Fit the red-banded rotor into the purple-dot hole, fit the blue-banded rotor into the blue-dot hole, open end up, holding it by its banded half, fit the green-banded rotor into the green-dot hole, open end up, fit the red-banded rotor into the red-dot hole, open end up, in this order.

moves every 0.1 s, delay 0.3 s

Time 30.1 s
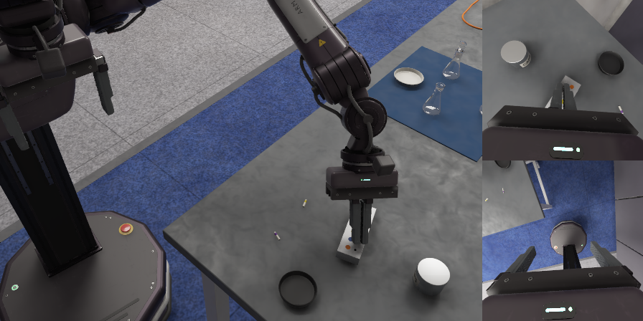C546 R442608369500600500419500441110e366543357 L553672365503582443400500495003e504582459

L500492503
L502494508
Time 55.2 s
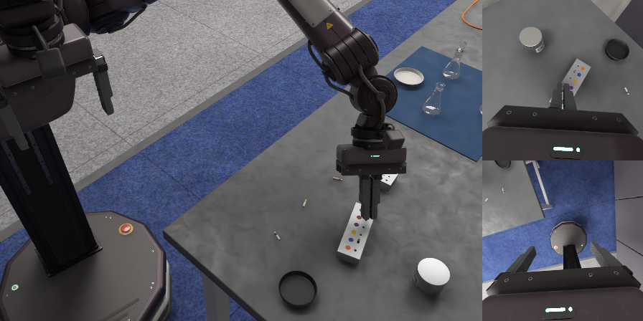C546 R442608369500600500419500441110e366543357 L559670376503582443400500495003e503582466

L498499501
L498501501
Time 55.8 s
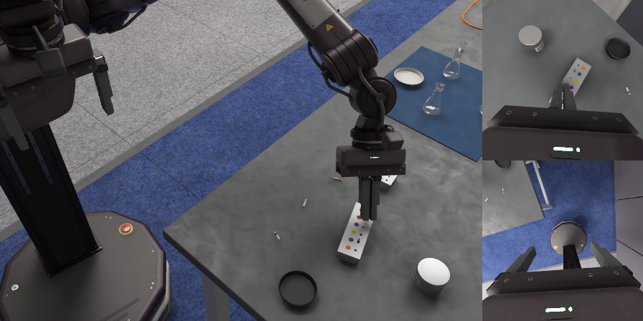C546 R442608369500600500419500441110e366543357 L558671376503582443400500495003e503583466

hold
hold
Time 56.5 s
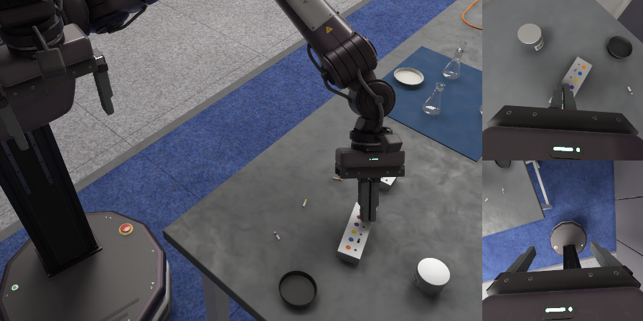C546 R442608369500600500419500441110e366543357 L558672377503582443400500495003e503583466

L499498500
L499495500
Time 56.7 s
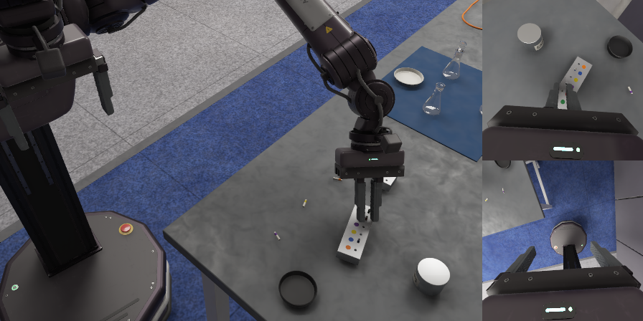C546 R442608369500600500419500441110e366543357 L558672377503582443400500495014e503583466

L498489500
L497482501500500500540
L497476502500500500540
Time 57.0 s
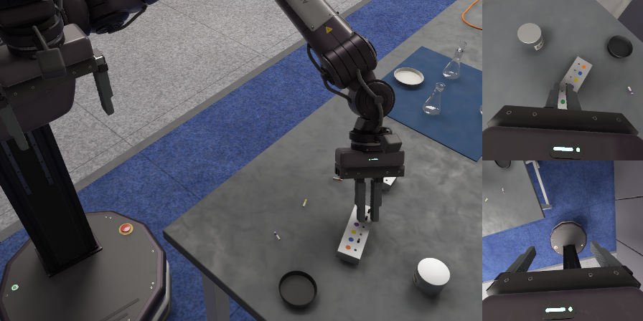C546 R442608369500600500419500441110e366543357 L559672377503582443400500495014e503583466

L493468504500500500540e494487507
L486460509500500500540e490482515
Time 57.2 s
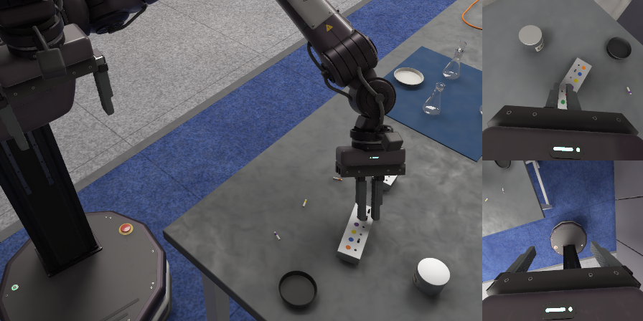C546 R442608369500600500419500441110e366543357 L559670376503582443400500495014e503582467

L483461510500500500532
L486474508
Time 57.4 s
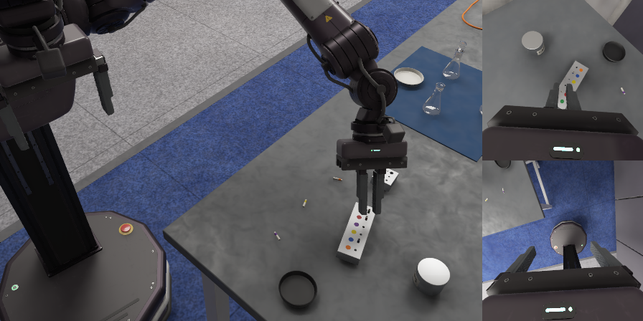C546 R442608369500600500419500441110e366543357 L558665377503582443400500495014e502580468

L492487505
hold
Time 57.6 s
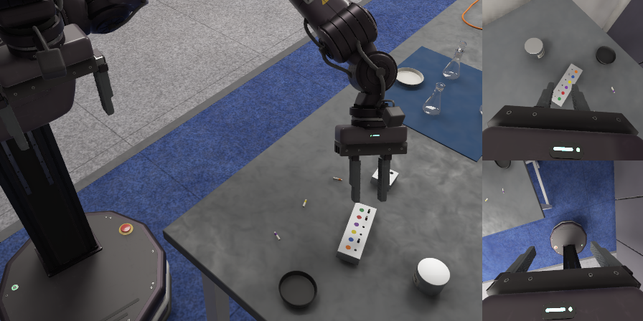C546 R442608368500600500419500441110e366543357 L556657378503582443400500494042e499576472

L498499500
L498499500
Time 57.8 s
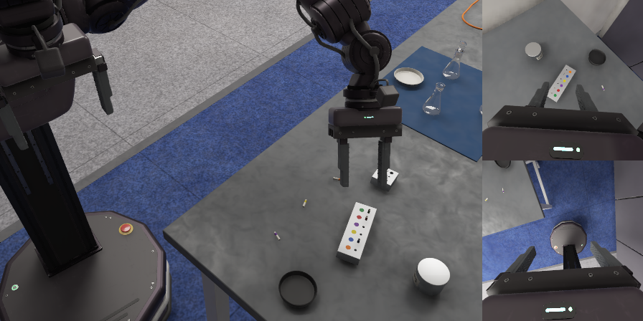C546 R442608369500600500419500441110e366543357 L553651380504582443400501494056e497574476

hold
hold
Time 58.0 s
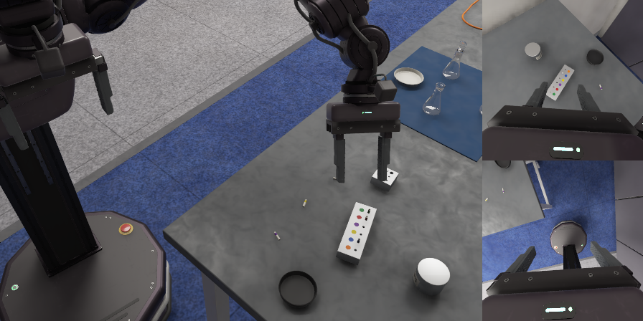C546 R442608369500600500419500441110e367543357 L552650381503582443400500494060e497574476

hold
hold
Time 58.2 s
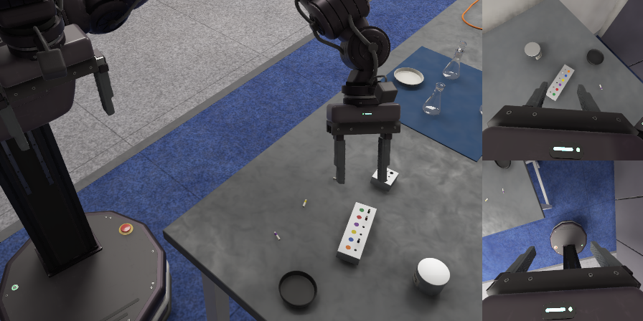C546 R442608368500600500419500441110e367543357 L552650380503582443400500494060e497574476

hold
hold
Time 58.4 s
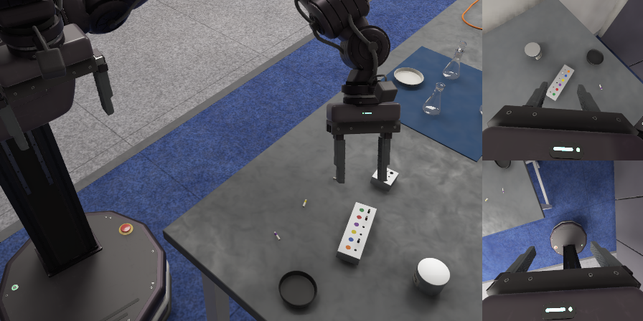C546 R442608369500600500419500441110e366543357 L552650380503582443400500494060e497574476

hold
hold
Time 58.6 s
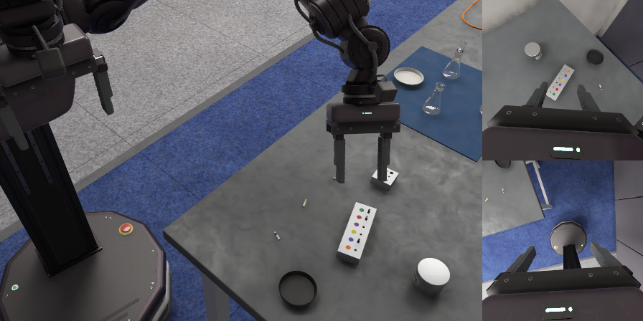C546 R442608369500600500419500441110e366543357 L552650380503582443400500495060e497574476

hold
hold
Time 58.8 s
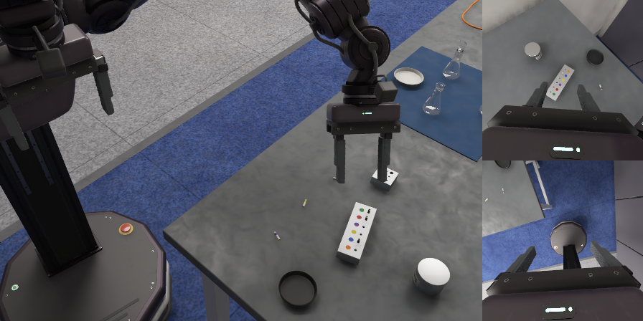C546 R442608369500600500419500441110e366543357 L552650380503582443400500495060e497574476

hold
hold
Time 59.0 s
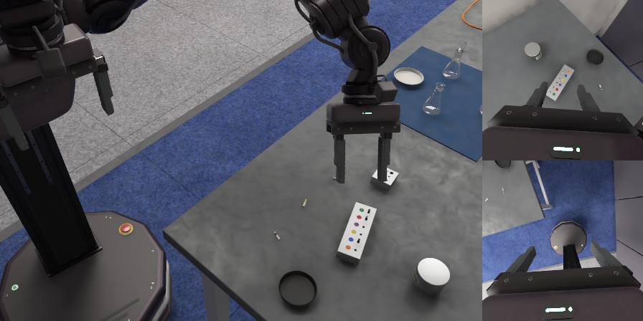C546 R442608369500600500419500441110e366543357 L552650380503582443400500495060e497574476

hold
hold
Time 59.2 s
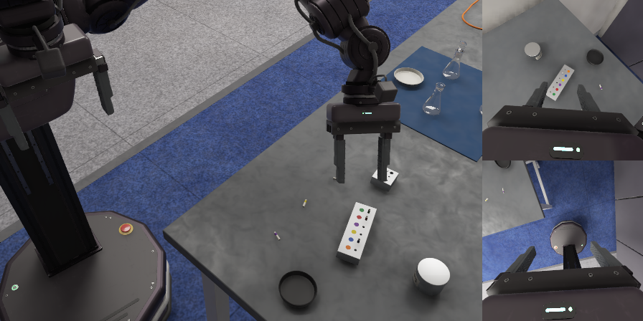C546 R442608369500600500419500441110e366543357 L552650380503582443400500495060e497574476

done
